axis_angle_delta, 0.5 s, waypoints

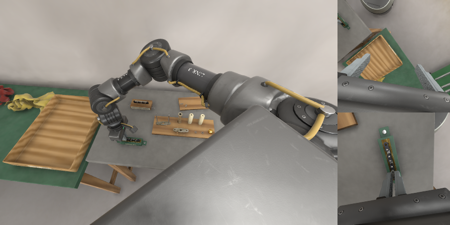R 482 -26 57, 0 0 -100, -76 65 0, 7. L 506 381 444, 0 0 -100, 0 100 0, 110. Head -35 55. Camera 109 -41 699, 47 -33 -82, -57 -82 0

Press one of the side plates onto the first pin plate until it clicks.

right position: 0.1 -0.1 -0.6; gripper: 0.0
left position: 0.0 0.0 0.0; rotation: 0.01 -0.04 1.00 0.1
